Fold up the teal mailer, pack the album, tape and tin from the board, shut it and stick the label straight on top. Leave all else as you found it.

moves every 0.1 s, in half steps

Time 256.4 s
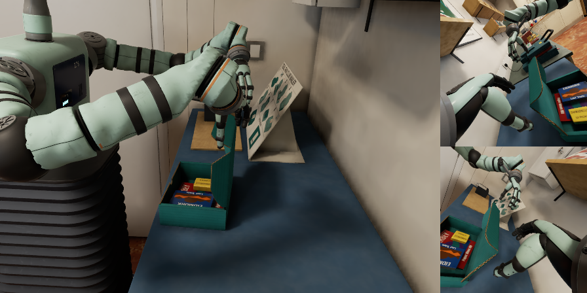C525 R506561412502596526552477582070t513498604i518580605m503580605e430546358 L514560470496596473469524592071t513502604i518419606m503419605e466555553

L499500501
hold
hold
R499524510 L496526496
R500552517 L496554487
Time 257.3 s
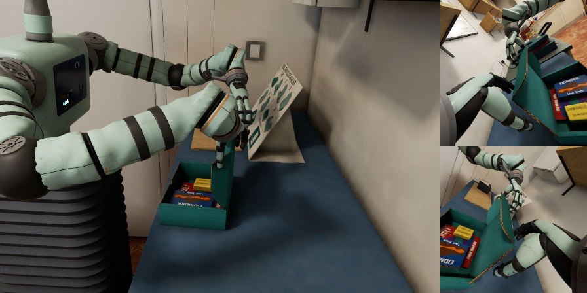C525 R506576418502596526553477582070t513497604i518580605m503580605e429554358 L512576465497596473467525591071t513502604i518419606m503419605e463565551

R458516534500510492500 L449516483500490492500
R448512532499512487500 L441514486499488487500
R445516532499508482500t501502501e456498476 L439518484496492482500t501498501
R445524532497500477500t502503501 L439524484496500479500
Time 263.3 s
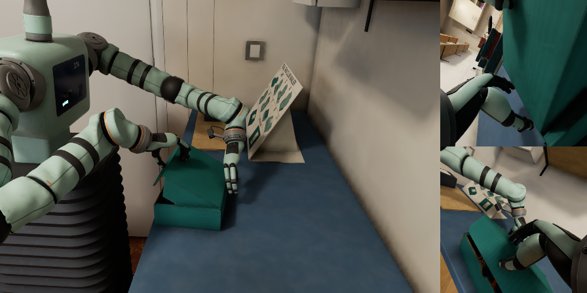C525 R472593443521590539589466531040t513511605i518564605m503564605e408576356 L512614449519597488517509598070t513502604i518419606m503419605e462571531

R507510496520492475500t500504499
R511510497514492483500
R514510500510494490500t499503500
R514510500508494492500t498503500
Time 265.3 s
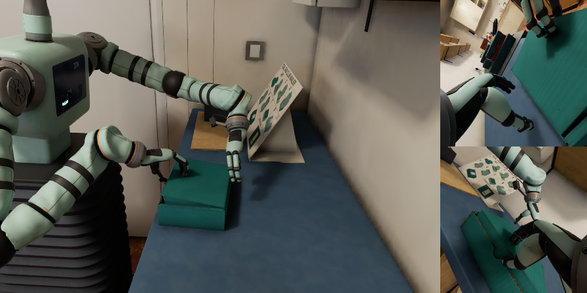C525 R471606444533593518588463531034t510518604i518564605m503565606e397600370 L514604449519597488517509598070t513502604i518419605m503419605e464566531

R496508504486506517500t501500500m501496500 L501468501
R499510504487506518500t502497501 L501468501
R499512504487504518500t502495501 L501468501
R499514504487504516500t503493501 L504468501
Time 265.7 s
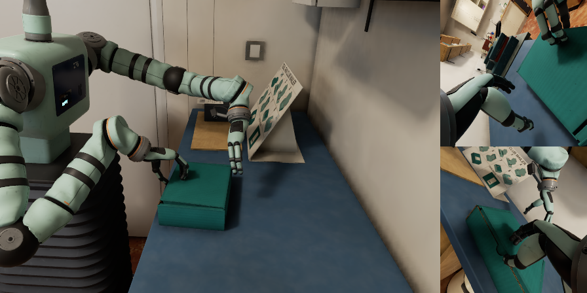C525 R470607444521597507593478530029t510522603i518564605m504564606e405601374 L514598448519597488517509598070t513502604i518419605m503419605e465563531

R499516504492502511500t504491502m500497499 L504474501
Rt503491501 L501486501
R500514503499500504500t501498500
Rt499500500 L500496500
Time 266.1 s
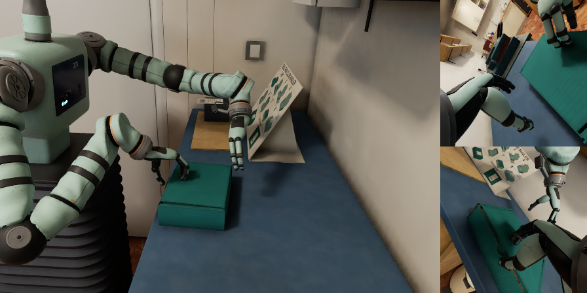C525 R470608444519598505593480530038t513513604i518564605m504564605e408601376 L515595448519597488517509598070t513502604i518419605m503419605e465561530

hold
R499510504499498501500 L499506501
R497504511503492494500t500501500m500497501 L497532503
R494496520507488487500 L494556503500498500500
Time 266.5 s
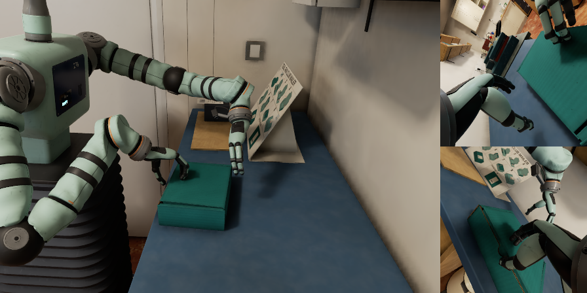C525 R471608445523597507591476533036t513514604i518564605m504562605e407602376 L515601448519598488517509598070t513502604i518419605m503419605e465563530

R494488523510486482500 L493566504
R494488520508488480500m500501500 L489562506499498499500
R499498510506494486500m500502500 L483546506499498499500
R503506503503498492500m500503500 L482528504
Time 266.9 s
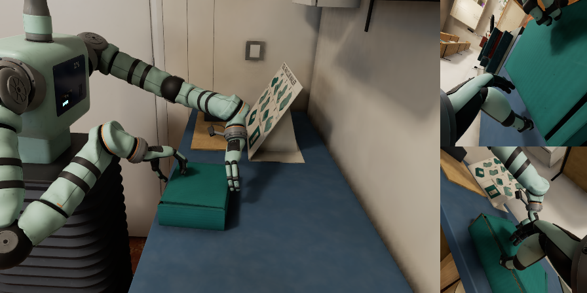C525 R471607448534593514586464537036t513515604i518564605m504563605e402602374 L512613449519597488515509598070t513502604i518419605m503419605e462571531

R506506500 L489512503
R508502500
R508498500 Li500500501
R508498500
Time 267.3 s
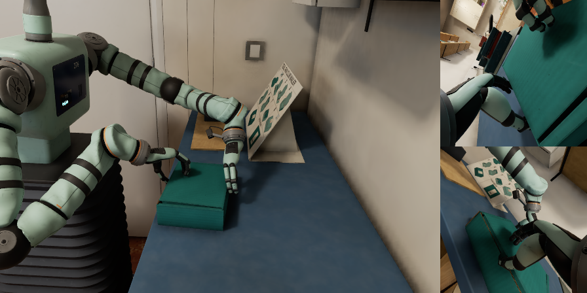C525 R473608448534593514585463537039t514513605i518564605m504564606e402602374 L512614449519597488515509598070t513502604i517419605m503419605e462572532

hold
Rt498503500 Li501501500
hold
Rt497504500 Li502501500
R501498501501500499500
R507498501t497505500
R508496500500500500500
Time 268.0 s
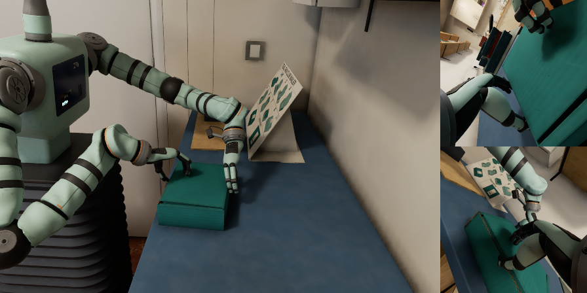C525 R473607448534593515585462536040t514511605i518564605m504564606e402601374 L512614449519597488515509598070t513502604i517419605m503419605e462572531

R507492501497500503500t496507499 Li502501500
R507486501496500504500t496508499
R507480501497500506500t496509499 Li503501500
R504474501497500506500t495511499
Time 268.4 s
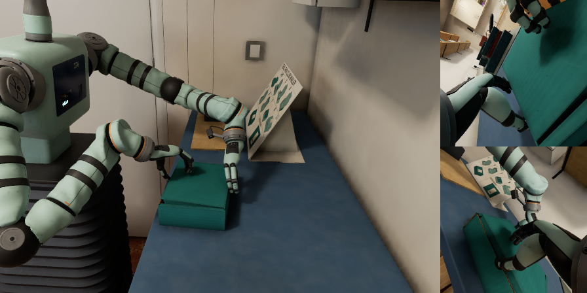C525 R474605448531594513587466537042t514510605i518564605m504564606e406600374 L512614449519597488515509598070t513502604i517420605m503419605e462572531

R504472501496500507500t495512498
R507474501496500507500t495512498 Li504500501
Rt495512498
R503494500t495512498
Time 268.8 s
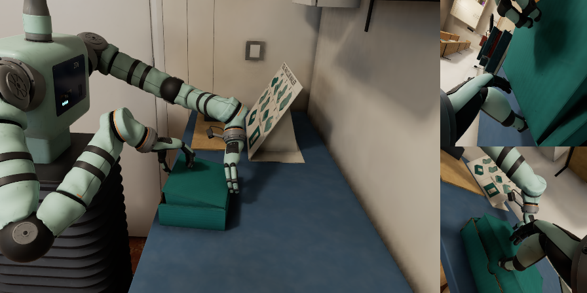C525 R475601448526596511588471537040t514511605i518564605m504564606e412599375 L512614449519597488514509599070t513502604i517419606m503419605e462572531

Rt495513498 Li504500500
Rt495513498
R504492501499498501500t495513498
R507480501497498506500t495514498
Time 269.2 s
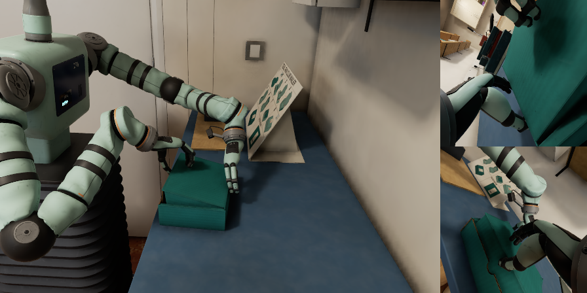C525 R475600448525596511588473538039t513513604i518564605m504564606e413598375 L512614449519597488514509599070t513502604i517419605m503419605e462572531

R511472500494500508500 Li505501500
R514468500493500510500t495514498
R517466500494500511500
R518468501496500510500
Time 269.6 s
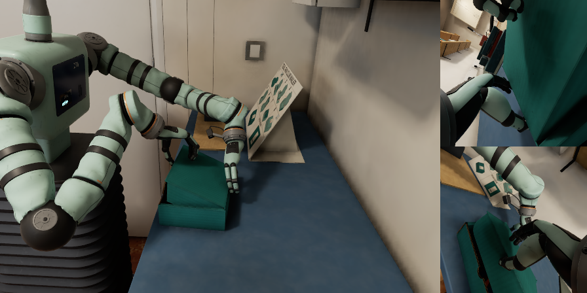C525 R477594448516598508590482539038t513514604i518564605m504564606e423593376 L512614449519597488514509599070t513502604i517420605m503419605e462572531

R520470500494500508500
R520470500494500511500t495514498
R523470500494500511500
R524472499493500510500 Li505500500
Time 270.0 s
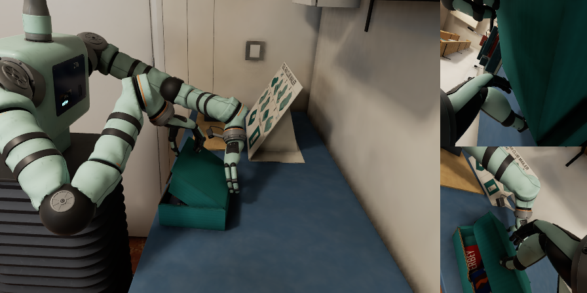C525 R481588448508600504592492539037t512514605i518564605m504564606e433584377 L512614449519597488514509599070t513502604i517420605m503419605e462572531

R524474499493500510500t496514497
R525476500496500510500
R523480500497498508500
R514490500t497512498
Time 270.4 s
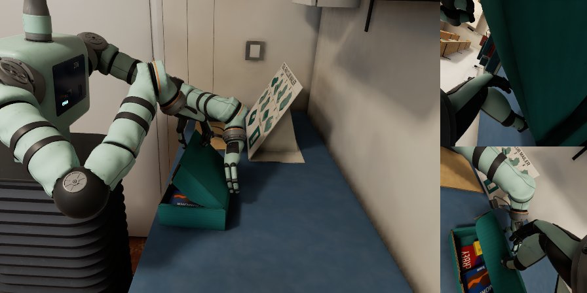C525 R485583447500600500592500540035t511517604i518564605m504564606e440576378 L512614449519597488514509599070t513502604i518420605m503419605e462572531

hold
R503500500499500499500t498510498 Li505499500
hold
Rt499509499
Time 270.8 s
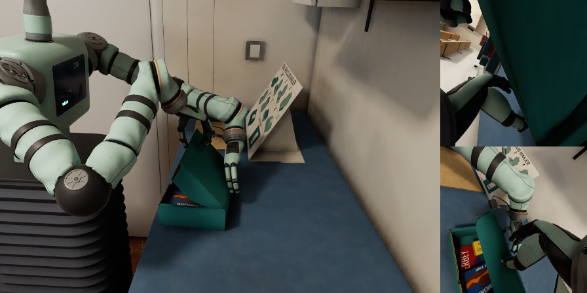C525 R485582447500600500592500539035t511517604i518564605m504564606e440575378 L512614449519597488514509599070t513502604i518419605m503419605e462572531

R499496499 L499494504
R487478490501498499500 L510484513i505500501
R479464473503494497500t499507499 L517474528
R477472438506484494500t499503500e448514453 L511468554496502499500i501501500
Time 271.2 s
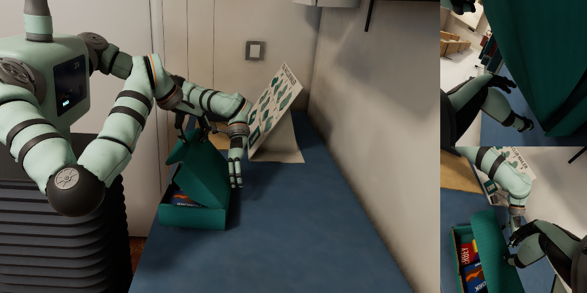C525 R483578442501600501590498543027t511524603i518564605m504564606e439572374 L515611453519597488515510598070t513502604i523419606m503419605e462570533

R479486408508474492500t501494501e414542445 L500466574492500500500i496501500
R477494395508472492500t502491501e401546449 L489470585490498501500
R479496394508472492500e405542462 L482474589490498501500i496500500
R483500395510470490500t501495500e414540476 L477476590489498503500e479508592
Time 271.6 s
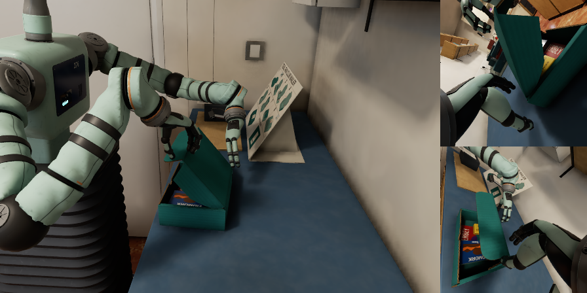C525 R479577420507599510579488560035t512516604i518564605m504564606e419581363 L513605471520596481513517598070t513502604i518419606m503419605e460573551

R485510405510468490500e426540489 L467480586489496503500
R486528426510468490500e442546507 L449488576490496501500
R486546449510468490500e455552523 L432498562490494499500
R486564472510466490500e466554534 L419504549490492499500
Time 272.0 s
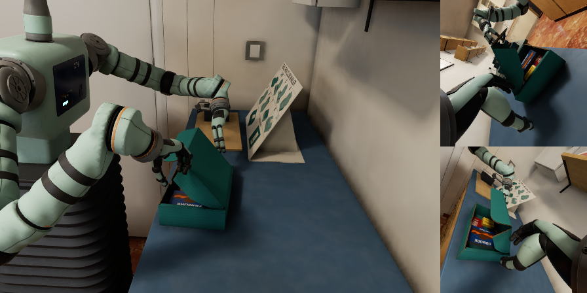C525 R476585406511597521561477576036t512515604i518564605m504564606e405591364 L501603486522594474509524597070t513502604i517419606m503419605e451576572

R486574489510466490500e473554541 L412508540492492500500
R489578497510466490500e480548542 L409512531492494500500
R492580500510468490500e486538540 L415512517493494499500
R494580503508470492500e490532538 L431514484496492499500
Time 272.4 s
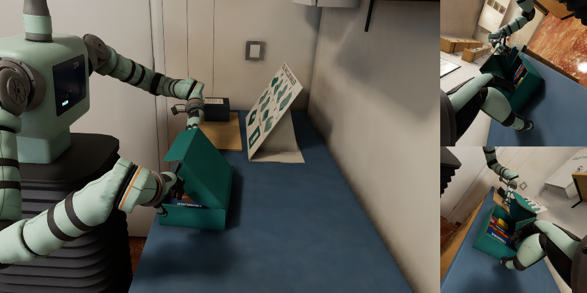C525 R474603405512594532537466586036t512515604i518564605m504564606e399602373 L483606491525592471504529596070t513502604i517419606m503419605e438581586

R494576508507474493500e497528537 L448514453501492499500
R497562517503484494500 L466512435506492500500
R501544521 L479508436504494501500
R500522514 L489502463
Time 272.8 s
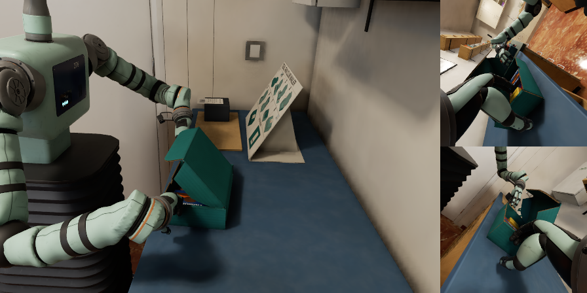C525 R474615409511593536527462588036t512515604i518564605m504564605e398608381 L477609478526593475499526596070t513502604i517419606m503419605e439586579

R497504506500500500500
hold
R497496503
hold
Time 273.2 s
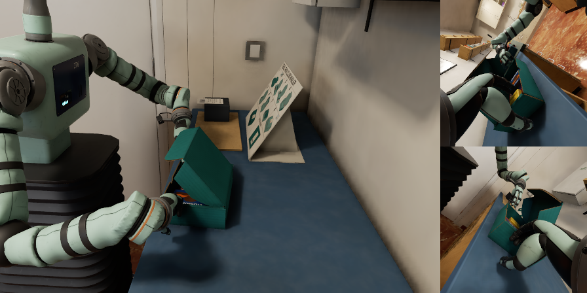C525 R474616409511593536527462588036t512515604i518564605m504564605e398608381 L477609478526593475499527596070t513502604i517419606m503419605e440587578

hold
L501514501514502508500
L506530503527504518500
L508534500528502523500
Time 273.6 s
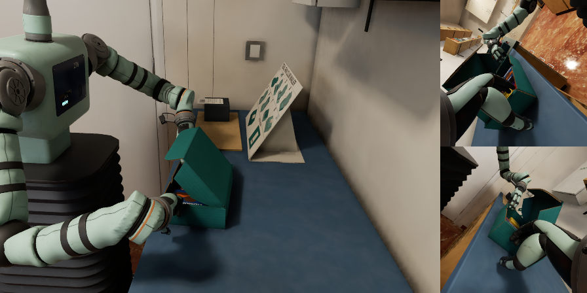C525 R474616409511593536527462588036t512515604i518564605m504564605e398608381 L478613478517598486499514599070t513502604i517419606m503419605e444584575

L508534497527502524500
Rm499501499 L507532499524502524500
L506528497518500521500
Rm500501500 L500516492511500511500
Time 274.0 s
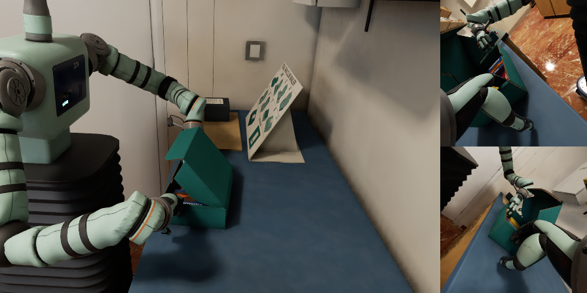C525 R474616409511593536527462588036t512515604i518564605m503564605e398608381 L479621478501600502498498600070t513502604i517419606m503419605e451580568

L497504486504500504500
L497498486
L497498486e501508484
L497498486e501508484
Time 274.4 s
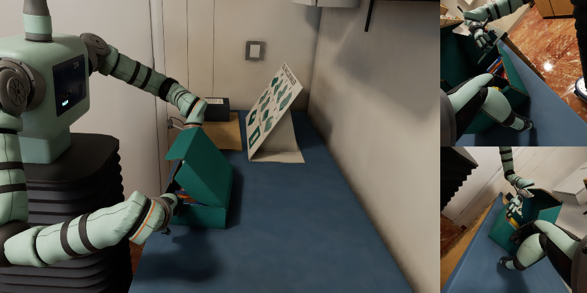C525 R474616409511593536527462588036t512515604i518564605m503564605e398608381 L478621474500600503499497600070t513502604i517420606m503419605e453580564

L497498489e503504486
L497496492m501500501
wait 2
L497498503
hold
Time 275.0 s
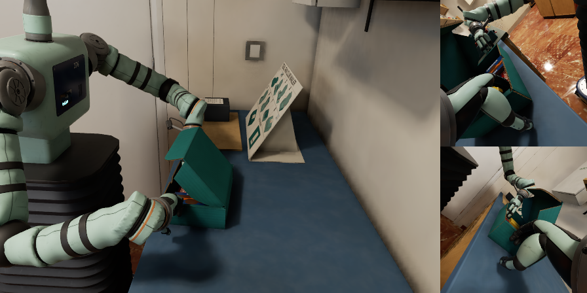C525 R474616409511593536527462588036t512515604i518564605m503564605e398608381 L478621473500600503498497600069t513502604i517420606m504420606e453581562

hold
L499496499503500500500
L499496493506500500500m500499499
L499496490507500499500
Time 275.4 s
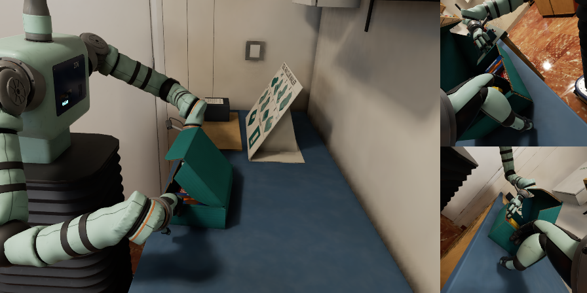C525 R474616409511593536527462588036t512515604i518564605m503564605e398608381 L478621472500600506498494600069t513502604i517420606m504420605e454580561

R499492499 L499494496506500500500
R497466489499502501500 L497494517496500499500m499498500
R496440482499504504500 L497490537484500496500
R496428484499510510500e513470462 L494476537480500486500
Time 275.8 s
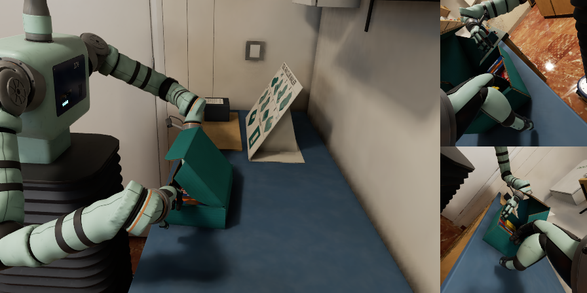C525 R474607406510593535531464588037t512515604i518564605m503565605e399605376 L478620476503600500498500600070t513502604i517420606m503418605e452580565

R499426490497518514500m500499500 L491464528479500476500m500501500
R503432494497522517500 L489458520475498475500
R503438497499524518500 L492458517472498477500
R504440499499524518500 L497462531473500482500
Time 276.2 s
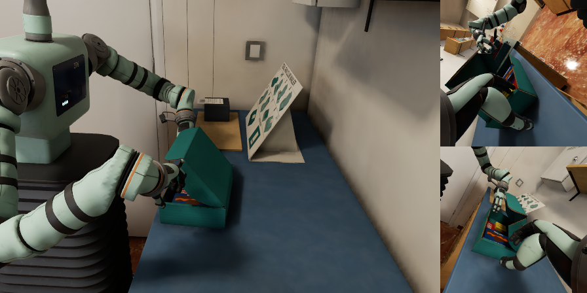C525 R474593404503595532550471582036t512515604i518564605m503564605e401597368 L477611480521596481499519598070t513502604i517419606m503419605e444584576

R506440500496524518500e520458469 L507466550476502484500
R506440506496524518500 L528472565483506492500e466486551
R506444511497524517500 L551478568492510500500e490472533
R507452518499524518500 L575482530500510503500
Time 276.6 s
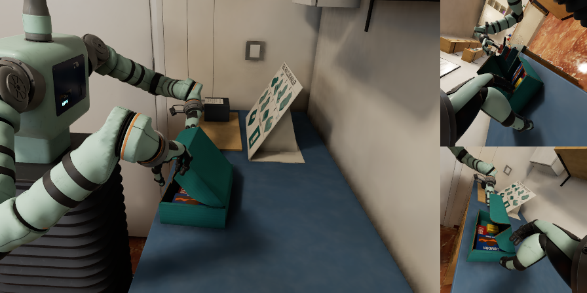C525 R475581406495596529567482572036t512515604i518564605m503564605e405587361 L486605492524593471505529596070t513502604i517419606m503419605e437581586

R507460527497524520500 L593482486506510503500
R508470540497524520500 L598484462510510504500
R508478554497526517500 L593486452511508503500
R510484566497526517500e547472504 L579494438513506501500
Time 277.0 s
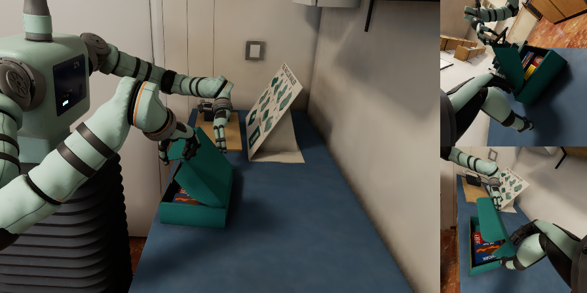C525 R478576415486595528582495558036t512515604i518564605m503564605e412577357 L507603483518595475511523597070t513502604i517419606m503419605e452575572

R510486575497524517500e557474514 L564502422514506500500
R510488578499524518500e561470518 L542512410514504497500
R510488578499524518500e564468524 L526520401513502496500
R510490578497524517500e565470531 L516526400513502496500
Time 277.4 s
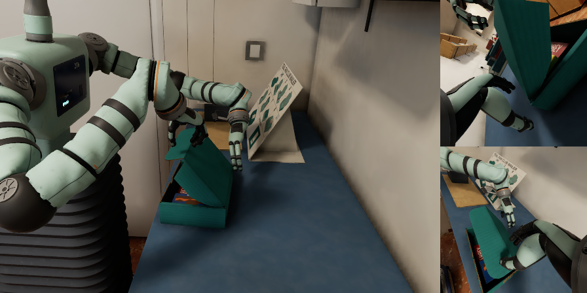C525 R480574432478593529591509542036t512515604i518564605m503564605e425569361 L516607463517597483515514598070t513502604i517419606m503419605e462570548

R513494575497522517500 L509526404513502496500
R508512559499516513500 L490528428
R503530540500512508500 L477528455
R500522523 L480516480
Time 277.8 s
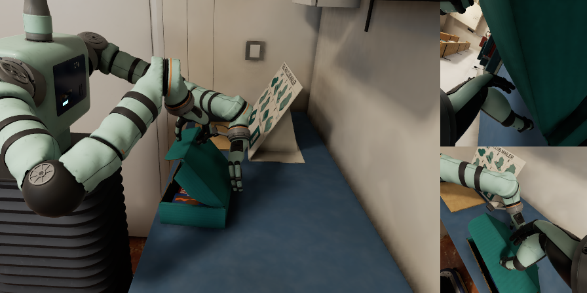C525 R482578442472591531594518531036t512515604i518564605m503564605e434566367 L514614450518598488516509598070t513502604i517419606m503419605e462569531

L490504496
R497498503
hold
hold
